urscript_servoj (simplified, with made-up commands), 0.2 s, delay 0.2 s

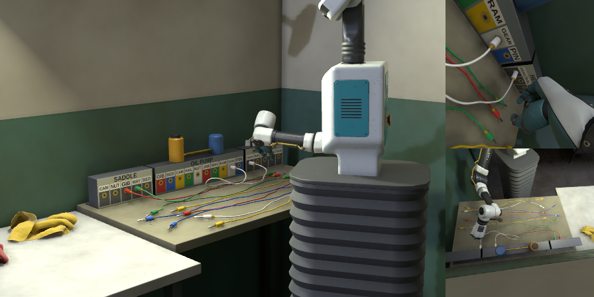R joints 9 47 86 -1 -81 25, 390 -649 904, -37 -45 -81, 78 -62 -2, 12, tips 15 27 124, 15 66 125, 6 44 74, -10 40 66, -21 39 60. Torso joints 359. Base. Camera -174 1760 1442, 30 -93 -20, -95 -30 -1
servoj([0.1553, 0.8165, 1.4980, -0.0123, -1.4078, 0.4359])
rq_move(222)
set_thumb([0.015, 0.027, 0.124])
set_index([0.015, 0.066, 0.125])
set_middle([0.006, 0.044, 0.074])
set_ring([-0.010, 0.040, 0.066])
set_little([-0.021, 0.039, 0.060])
set_torso([0.359])
set_base([0.000, 0.000, 0.0000])

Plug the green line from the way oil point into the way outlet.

servoj([0.0257, 0.8240, 1.5009, -0.0988, -1.2298, 0.3884])
rq_move(221)
set_ring([-0.010, 0.040, 0.065])
set_little([-0.021, 0.039, 0.059])
